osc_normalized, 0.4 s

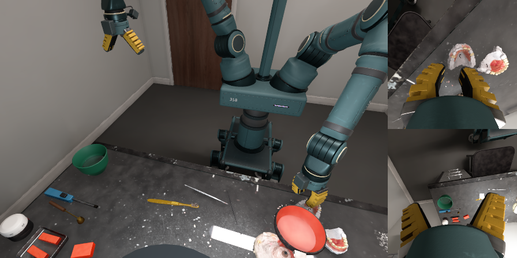R 410 -495 401, 0 0 -100, 0 100 0, 87. L 579 172 63, 8 7 -99, 78 61 10, 29. Camera 993 -53 618, -73 -24 -64, -30 95 -2

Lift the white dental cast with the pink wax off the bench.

[0.000, 0.001, 0.000, 0.000, 0.000, 0.000, -1.00, 0.020, 0.018, -0.214, 0.000, 0.000, 0.000, 0.37]
